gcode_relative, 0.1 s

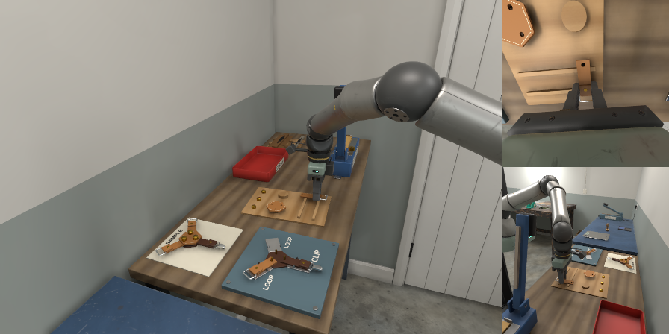R 584 -232 27, 0 0 -100, 7 -100 0, 21. Base. Camera 409 617 516, 39 -82 -41, -91 -41 -5

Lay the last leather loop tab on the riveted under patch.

G91 G1 X0.0 Y0.1 Z3.6 A0.0 B0.0 C0.0 S0.0
